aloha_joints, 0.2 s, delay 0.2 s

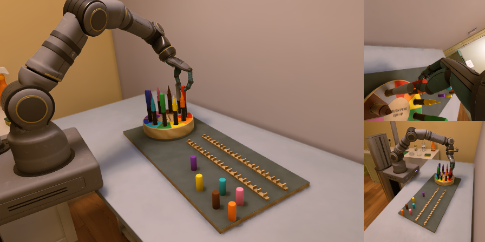R joints -6 39 27 77 124 -75 -79, 557 112 172, -6 -3 -100, 57 -82 -1, 9, tips 13 27 104, 18 48 105, 3 50 106. Torso joints 552. Base. Camera 63 -745 474, 44 80 -40, 86 -51 -7
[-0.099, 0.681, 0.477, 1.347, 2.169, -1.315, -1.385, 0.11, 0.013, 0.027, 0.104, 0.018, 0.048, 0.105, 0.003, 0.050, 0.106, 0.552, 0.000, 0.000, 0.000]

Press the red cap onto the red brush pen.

[-0.097, 0.676, 0.479, 1.349, 2.173, -1.317, -1.389, 0.18, 0.013, 0.024, 0.105, 0.018, 0.051, 0.105, 0.002, 0.053, 0.106, 0.552, 0.000, 0.000, 0.000]
